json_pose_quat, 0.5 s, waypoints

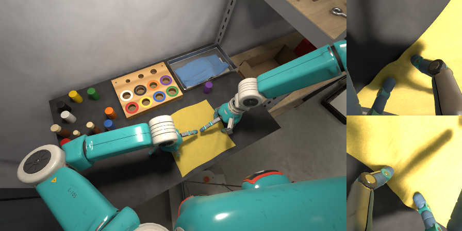R 372 -10 16, -7 16 -99, 95 31 -2, 43, tips 0 -29 128, 95 0 109, 0 27 125, -98 0 106. L 311 192 16, 7 -18 -98, 96 29 2, 35, tips 0 21 127, 99 0 106, 0 -28 124, -98 0 107. Base. Camera 157 236 642, 40 -8 -91, -12 -99 4
{"right": {"position": [0.372, -0.010, 0.016], "rotation": [0.075, -0.587, -0.805, -0.042], "gripper": 0.043, "thumb": [0.000, -0.029, 0.128], "index": [0.095, 0.000, 0.109], "middle": [0.000, 0.027, 0.125], "ring": [-0.098, 0.000, 0.106]}, "left": {"position": [0.311, 0.192, 0.016], "rotation": [0.083, 0.593, 0.799, -0.049], "gripper": 0.035, "thumb": [0.000, 0.021, 0.127], "index": [0.099, 0.000, 0.106], "middle": [0.000, -0.028, 0.124], "ring": [-0.098, 0.000, 0.107]}, "base": [0.000, 0.000, 0.000]}

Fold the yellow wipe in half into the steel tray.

{"right": {"position": [0.379, -0.007, 0.016], "rotation": [0.043, -0.592, -0.804, -0.041], "gripper": 0.089, "thumb": [0.000, -0.051, 0.123], "index": [0.096, 0.000, 0.109], "middle": [0.000, 0.052, 0.123], "ring": [-0.096, 0.000, 0.108]}, "left": {"position": [0.306, 0.191, 0.016], "rotation": [0.048, 0.597, 0.800, -0.042], "gripper": 0.090, "thumb": [0.000, 0.053, 0.123], "index": [0.096, 0.000, 0.108], "middle": [0.000, -0.052, 0.123], "ring": [-0.097, 0.000, 0.109]}}
